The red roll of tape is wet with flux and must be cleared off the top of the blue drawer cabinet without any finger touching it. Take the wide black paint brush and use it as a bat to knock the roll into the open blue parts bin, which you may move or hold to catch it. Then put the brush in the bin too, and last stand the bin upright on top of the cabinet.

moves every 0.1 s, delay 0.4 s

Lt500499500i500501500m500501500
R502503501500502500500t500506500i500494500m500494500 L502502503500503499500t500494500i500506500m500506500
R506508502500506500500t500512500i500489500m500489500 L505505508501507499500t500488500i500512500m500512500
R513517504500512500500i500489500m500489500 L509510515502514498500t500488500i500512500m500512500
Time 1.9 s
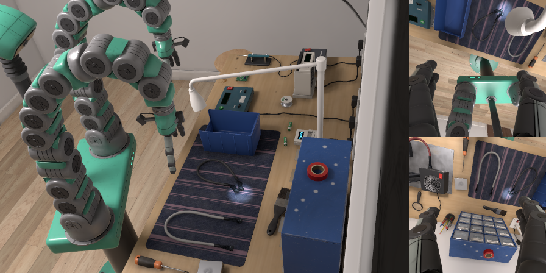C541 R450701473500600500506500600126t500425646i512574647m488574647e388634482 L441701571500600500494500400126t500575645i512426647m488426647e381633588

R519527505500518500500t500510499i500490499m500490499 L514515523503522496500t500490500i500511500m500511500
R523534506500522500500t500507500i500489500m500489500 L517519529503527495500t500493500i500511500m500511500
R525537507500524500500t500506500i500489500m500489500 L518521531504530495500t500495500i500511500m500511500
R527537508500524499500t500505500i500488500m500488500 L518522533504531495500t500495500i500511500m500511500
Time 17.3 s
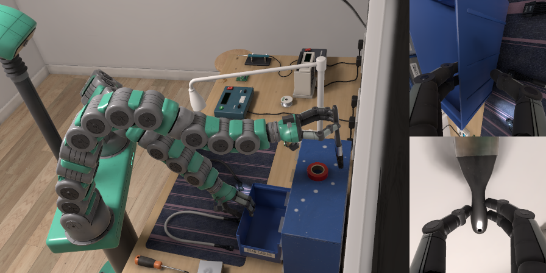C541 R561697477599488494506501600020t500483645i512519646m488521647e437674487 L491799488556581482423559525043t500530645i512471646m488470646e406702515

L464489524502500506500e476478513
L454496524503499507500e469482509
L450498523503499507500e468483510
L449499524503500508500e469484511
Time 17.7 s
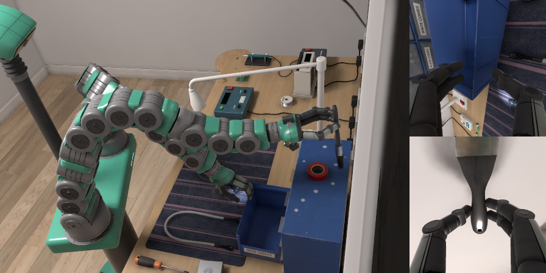C541 R561697477599488494506501600020t500483645i512519646m488521647e437674487 L489787497555582482422558525045t500532645i512469646m488470646e406690523

L450498523503500508500e468485511
L450499523503499508500e469487511
L450499524504499508500
L454498526503499508500
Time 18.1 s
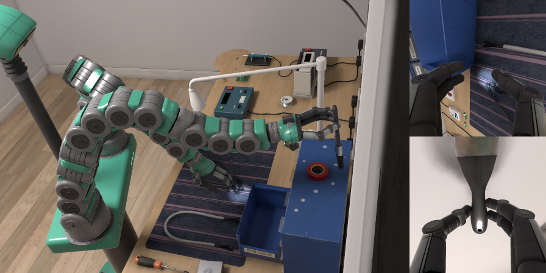C541 R561697477599488494506501600020t500483645i512519646m488521647e437674487 L469786508547587485417549526045t500532645i512469646m488470646e395681529

L462496530503500507500
L474494537503500507500
R500503500 L490492544503499506500
R501506500 L502489551502499505500
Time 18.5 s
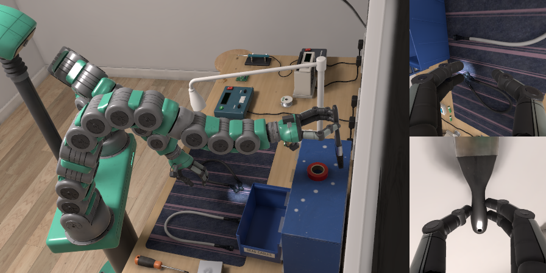C541 R561697477599488494506501600020t500483645i512519646m488521647e437674487 L447785518538592488412539528045t500532645i512469646m488470646e382675535

R502510500 L507488555502500505500
R502512500 L509488556502500504500
R501514500 L510488556502499504500
R501513500 L510487556503499504500e510491528
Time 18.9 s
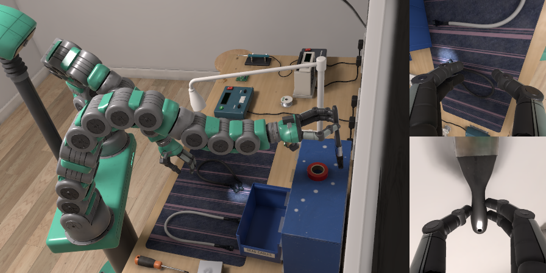C541 R561698477599488494506501600020t500483645i512519646m488521647e437674487 L438783535530595490410531529045t500532645i512469646m488470646e377669547

R501510500 L510487556503499504500e510492527
R501506500t500529485m500472487 L509488555502500504500e512492528
Rt500523490i500479491m500476490 L509489554502500503500
Rt500521491i500481492m500479491 L507491548502499503500
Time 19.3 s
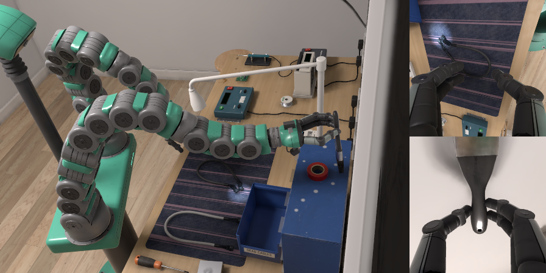C541 R561703477599488494506501600020t500483645i512519646m488521647e438677487 L441778558524597491408525529045t500532645i512469646m488470646e383663564

L506493535502499502500
Rm500480492 L505495522
L502497510501500501500
hold
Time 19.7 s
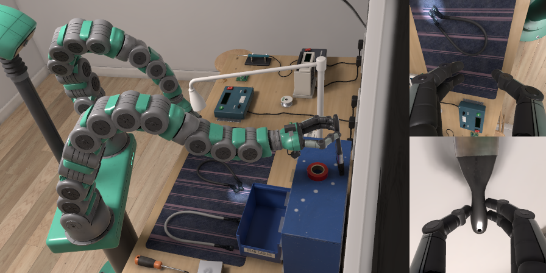C541 R562705477599488494506501600020t500482645i512519646m488521646e440679487 L444773581519598493407520530045t500532645i512469646m488470646e388659577

hold
L500501499
hold
hold
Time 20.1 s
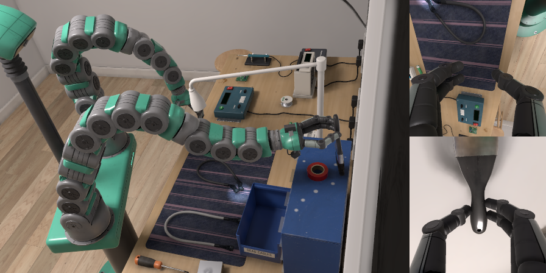C541 R562705477599488494506501600021t500482646i512519646m488521646e440679487 L446771589517598495406518530045t500532645i512469646m488470646e390658583

L500501499
hold
L500501500
hold
hold
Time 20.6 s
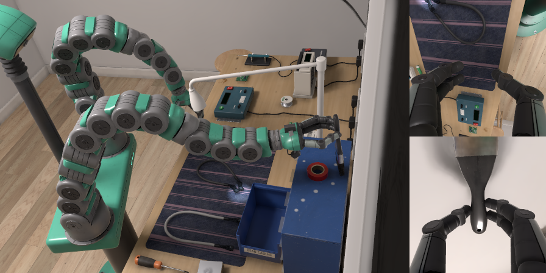C541 R562705477599488494506501600021t500482646i512519646m488521646e440679487 L446771589517598495406517530045t500532645i512469646m488470646e390658583

R478500501
R454500503e465484502
R436501504t500524489i500481492m500479491e451480502
R427499505t500527487i500479491m500477490e444479504
R432500504502500503500t500531484i500475489m500473488e444479503
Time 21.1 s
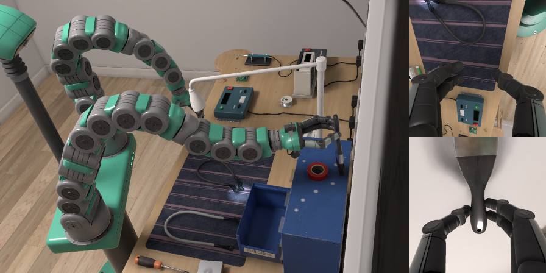C541 R562705477599488494506501600021t500482646i512519646m488521646e440679487 L446771589517598495406517530045t500532645i512469646m488470646e391658583

R454499502508500508500
R469499501514500514500
R467501501518500518500
R464508501519502520500
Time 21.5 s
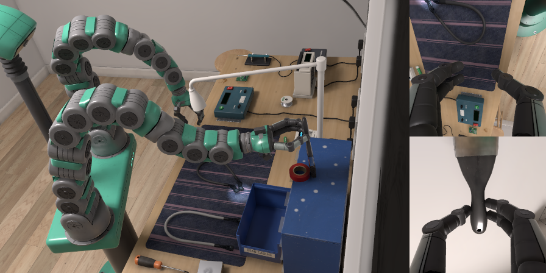C541 R537705478599488494506501600020t500482646i512519646m488521646e421671488 L446771589516599495406517530045t500532645i512469646m488470646e391658583

R468516498520505522500
R474524496520507524500
R477528494521510525500
R481529493520513525500
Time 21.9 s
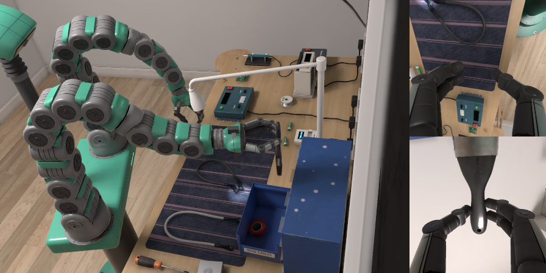C541 R519706479600506493508484598020t500482645i512518646m488521646e401661485 L446771589516599495406517530045t500532645i512469646m488470646e391658583

R486530494519516526500
R491532494517518525500
R499531494515521524500
R503533494513523523500
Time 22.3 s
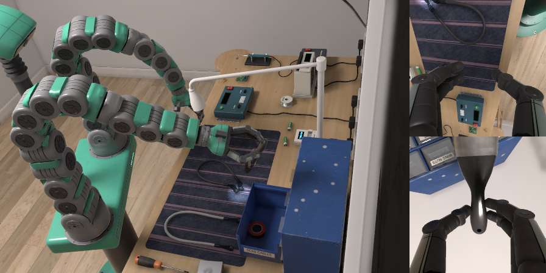C541 R507716477591541490527461588020t500482645i512518646m488521646e390653488 L446771589517598495406517530045t500532645i512469646m488470646e391658583

R505535494511525522500
R505534493508526520500
R505535494505526519500
R505533494503525517500
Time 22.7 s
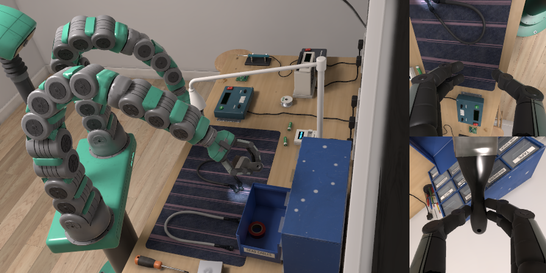C541 R502728475571569485558456569020t500482646i512518646m488521646e400653502 L446771589517598495406517530045t500532645i512469646m488470646e391658582

R504534493501525514500
R505532493499524512500
R505530494498522510500
R504527494497519509500
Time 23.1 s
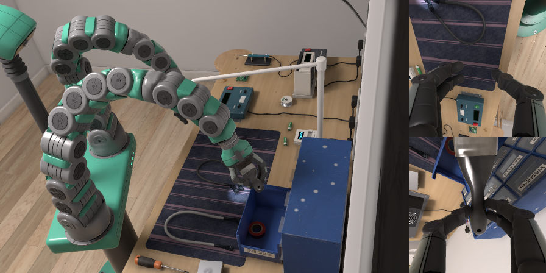C541 R503743472538589475589471535020t500482646i512518646m488521646e421665510 L446771589517598495406517530045t500532645i512469646m488470646e390658582

R503525495496518507500
R503520496495518505500i500476489m500474489
R503513497496516503500t500525489i500481492m500479492
R502506498498509502500t500522490i500483493m500481493
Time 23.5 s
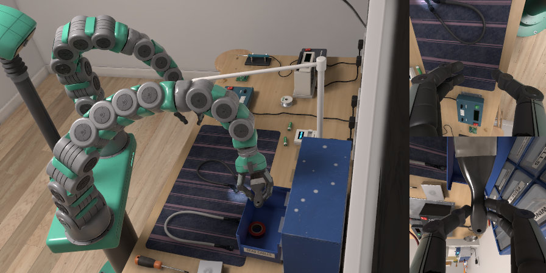C541 R504758469506594466600492496020t500482646i512518646m488521646e439679504 L446771589517598495406517530045t500532645i512469646m488470646e391658583

hold
hold
hold
R501508500
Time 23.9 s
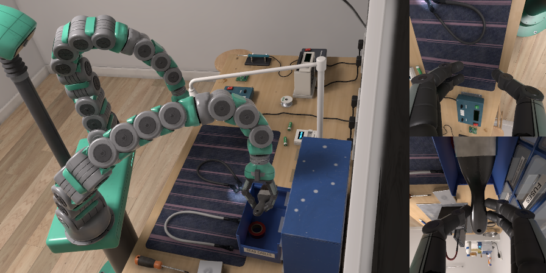C541 R504767468489591460596499471020t500482646i512519646m488521646e451690495 L446771589517598495406517530045t500532645i512469646m488470646e391658583

R502517500
R502528500
R502536500t500526488i500480492m500478492
R501541500t500529486i500478490m500476490
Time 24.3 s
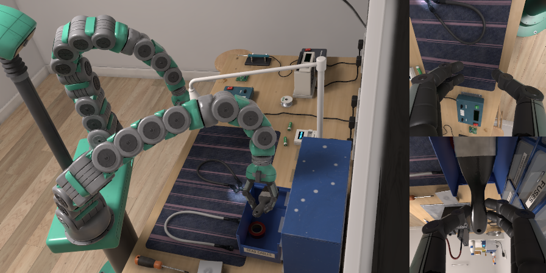C541 R504767467486591460595500469021t500482646i512519646m488521646e452691493 L446771589517598495406517530045t500532645i512469646m488470646e391658583

R500541500t500532483i500475488m500473488
R499538500501500499500i500475489
R500534500503499498500
R500528499505500498500
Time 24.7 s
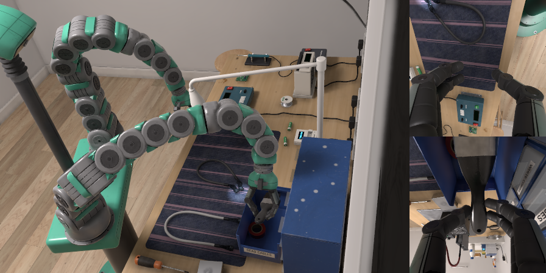C541 R505778467486591460595501469021t500482646i512519646m488521646e455697494 L446771589517598495406517530045t500532645i512469646m488470646e391658583

R500522498507500497500
R500519498508500497500
R499518498508500497500
R499515498507500497500
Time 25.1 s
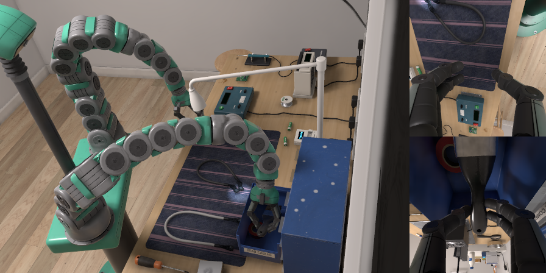C541 R505795467487591462595501469020t500482646i512519646m488521646e457705494 L446771589517598495406517530045t500532645i512469646m488470646e391658583

R500509499505499497500
hold
R499501500501500500500
hold
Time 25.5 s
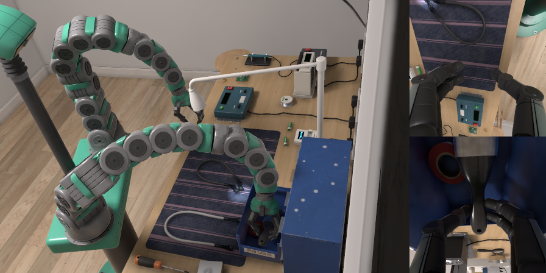C541 R505805466490595472595501468020t500482646i512519646m488521646e457707491 L446771589517598495406517530045t500532645i512469646m488470646e391658583

hold
R500501500t500524488i500481492m500480492
Rt500509497i500493498m500493498
Rt500499500i500501500m500501500
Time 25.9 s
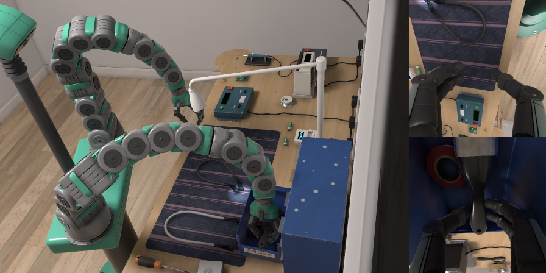C541 R505807466492597476595500469020t500482646i512518646m488521646e457706490 L446771589517598495406517530045t500532645i512469646m488470646e391658583

R500499500t500499500i500501500m500501500
R500498500t500498500i500502500m500501500
Rt500498500i500502500m500502500
R500498500t500493500i500506500m500505500
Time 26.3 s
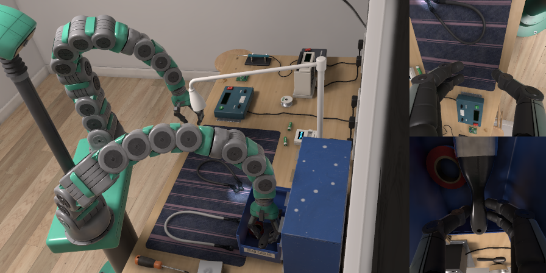C541 R505808466492597476595500469022t500481646i512519646m488521646e457707490 L446771589517598495406517530045t500532645i512469646m488470646e391658583

R500496500t500491499i500507500m500508500
R500491500m500505500
R500485500m500502500
R499474500i500502500
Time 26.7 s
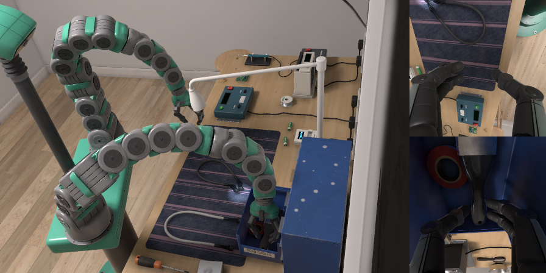C541 R505807466492597476595500469026t500479646i512521646m488523646e457706490 L446771589517598495406517530045t500532645i512469646m488470646e391658583

R499466500
R499463502500500499500
R498465504500500496500
R493475509501499492500
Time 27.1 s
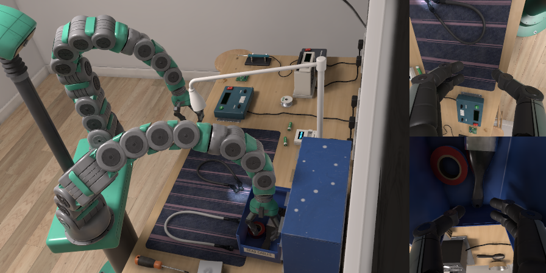C541 R505802466492597476595500469041t500470645i512528646m488529646e456704491 L446771589517598495406517530045t500532645i512469646m488470646e391658583

R490485513501498489500e469483533
R488489516500498487500e465488539
R489492515500499485500
R489496516501499485500
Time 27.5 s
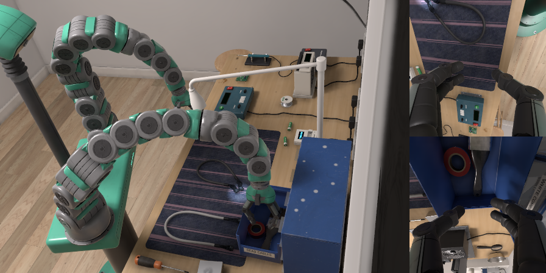C541 R505788467495597476595497469042t500470645i512529646m488529646e451693493 L446771589517598495406517530045t500532645i512469646m488470646e391658583

R488497517501498484500
R487499517501498484500
R486501517500498484500
R487504518500498484500
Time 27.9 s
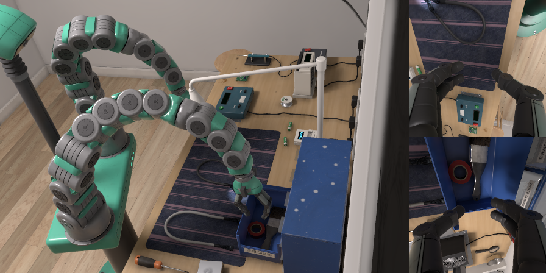C541 R500782474518596478593476472042t500470645i512529646m488529646e438687509 L446771589517599495406517530045t500532645i512469646m488470646e391658583

R487506516500499485500
R487507514500499487500
R490505512500499491500
hold
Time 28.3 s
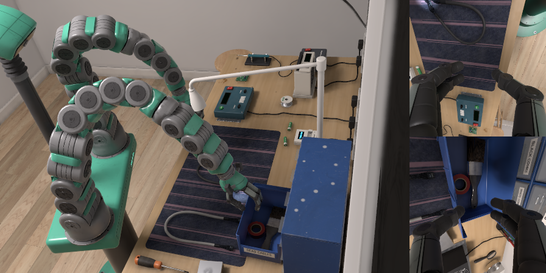C541 R495782481541589481586455474042t500470645i512529646m488529646e424680516 L446771589517598495406517530045t500532645i512469646m488470646e391658583

R500500501
hold
R500500500
R500502500
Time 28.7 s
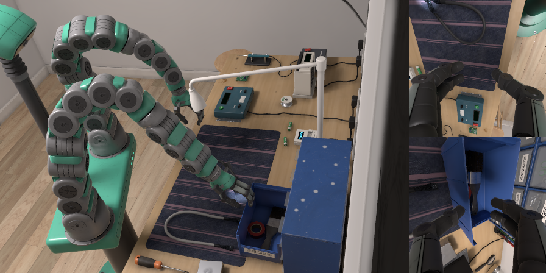C541 R491784487555581482577442475042t500470645i512529646m488529646e418676510 L446771589517598495406517530045t500532645i512469646m488470646e391658583

R500507500
R500514500
R500521500
R500526501500500499500
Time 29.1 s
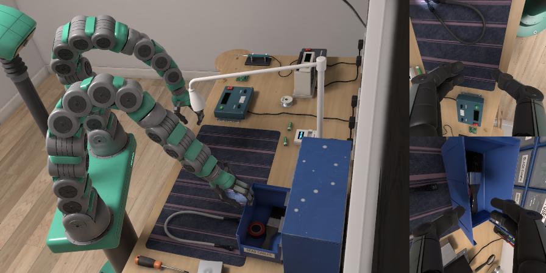C541 R491784487555581482577442475042t500470645i512529646m488529646e417676511 L446771589517598495406517530045t500532645i512469646m488470646e391658583

R500528501
R500524500
R500518500e512511486
R500511500e508507490
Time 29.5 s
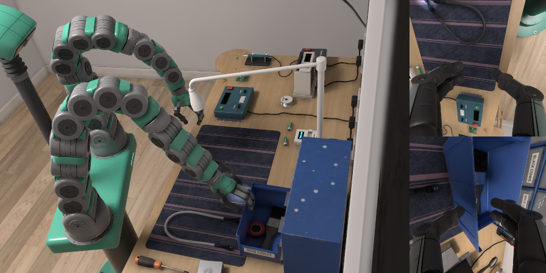C541 R491791487555581482577442475042t500470645i512529646m488529646e421679508 L446771589517598495406517530045t500532645i512469646m488470646e391658583

Re503503495
hold
hold
Rt500501500i500498500m500498500
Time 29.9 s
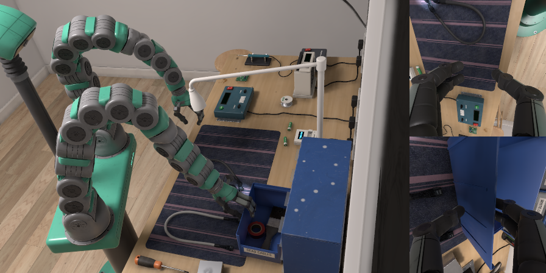C541 R491801487556581482577441475042t500470645i512529646m488529646e428685501 L446771589517598495406517530045t500532645i512469646m488470646e391658583

Rt500504500i500496500m500496500
Rm500496500
Rt500504500i500496500m500496500
Rt500504500i500496500m500496500
Rt500504500i500496500m500496500
Rt500504500i500496500m500496500
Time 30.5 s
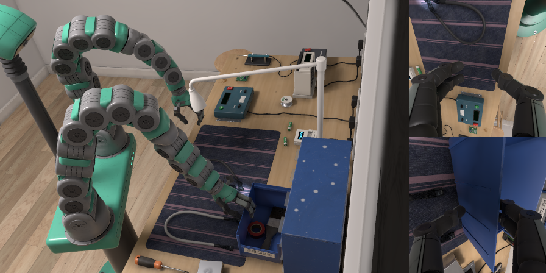C541 R491801487556581482577441475038t500472645i512527646m488527646e429686500 L446771589517598495406517530045t500532645i512469646m488470646e391658583

Rt500504500i500496500m500496500
Rt500504500i500496500m500496500
Rt500504500i500496500m500496500
Rt500504500i500496500m500496500
Rt500504500i500496500m500496500
